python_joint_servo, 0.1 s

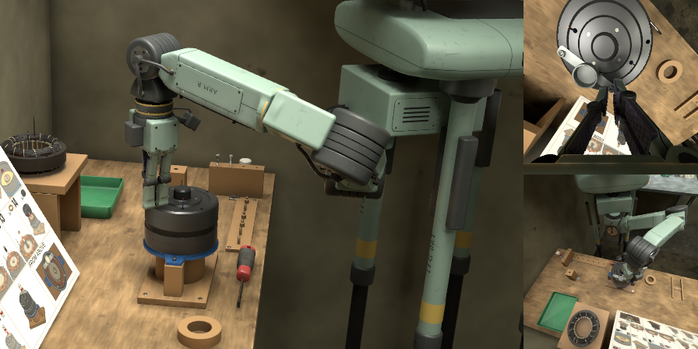R joints -66 113 68 113 60 100 112, 619 18 182, 0 0 -100, -24 97 0, 8. Torso joints 598. Base. Camera 954 1372 768, -34 -87 -36, -94 34 6
arm.servo_j([-1.153, 1.972, 1.186, 1.970, 1.042, 1.740, 1.960])
arm.gripper.move(0.008)
torso.move(0.598)
base.move(0.000, 0.000, 0.000)

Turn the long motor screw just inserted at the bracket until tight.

arm.servo_j([-1.125, 1.923, 1.160, 1.970, 1.074, 1.785, 2.243])
arm.gripper.move(0.000)
torso.move(0.597)
